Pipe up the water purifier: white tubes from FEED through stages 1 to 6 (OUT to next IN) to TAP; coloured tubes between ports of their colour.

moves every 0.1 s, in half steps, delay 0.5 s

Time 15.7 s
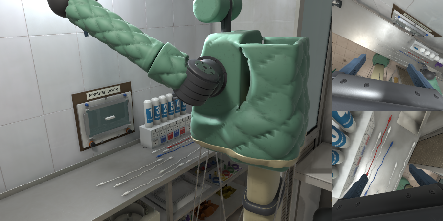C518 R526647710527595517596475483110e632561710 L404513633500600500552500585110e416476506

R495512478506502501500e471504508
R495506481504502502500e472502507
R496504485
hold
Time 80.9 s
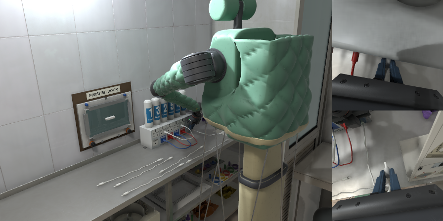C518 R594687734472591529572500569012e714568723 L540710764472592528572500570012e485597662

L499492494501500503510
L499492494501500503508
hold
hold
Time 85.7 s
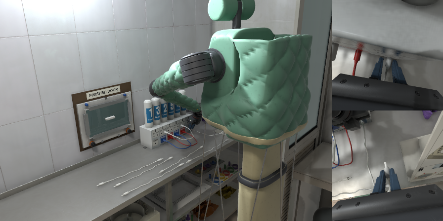C518 R594687734472591529572500570012e714567722 L540709763469590532571500570024e484597662

L520498479496500495500
L519498481498500496500
hold
hold
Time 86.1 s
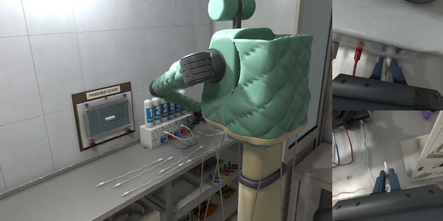C518 R594687734472591529572500570012e714567722 L541709762469590531571500570024e484597662

hold
hold
L493498503
L486498510
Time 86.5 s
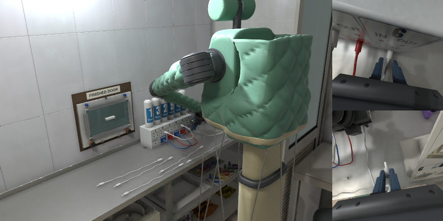C518 R594687734472591529572500570012e714567722 L544709759471591529571500570024e484597662

L483496515
L487496513
L491496506
hold
hold
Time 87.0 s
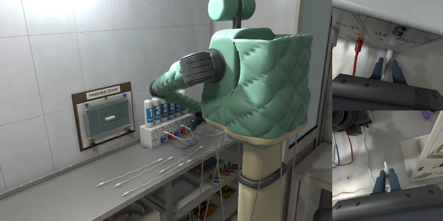C518 R594687734472591529572500570012e714567722 L543709760471591529571500570024e484597662

L499496497
L499496497500500500477
hold
hold
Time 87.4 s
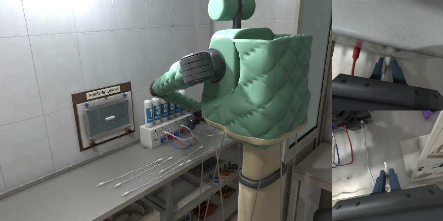C518 R594687734472591529572500570012e714567722 L541709763471591529571500570024e484597662

hold
L498496499
L492496502502500501500
L485494509503500502500
L476494516507500504500
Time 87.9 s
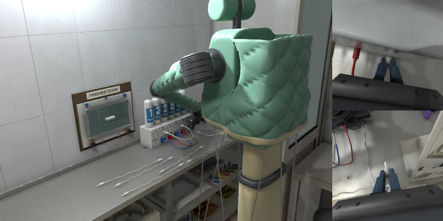C518 R594687734472591529572500570012e714567722 L541709763471591529571500570012e484597662

L471492520507500507500
L470492521
L473494521
L479494515507500504500
L485496509505500503500
L491496504503500502500
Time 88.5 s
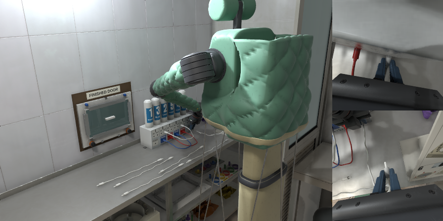C518 R594687734472591529572500569012e714568722 L541709763472591529572500570012e485597662

L496498500502500501500
L497498498
hold
hold
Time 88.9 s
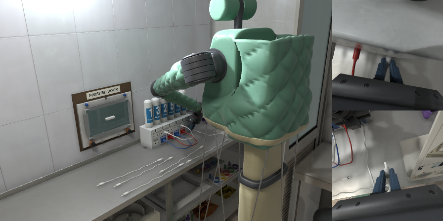C518 R594687734472591529572500570012e714568723 L541709763472591529572500570012e485597662

L496498500500500500511
hold
hold
L499498497
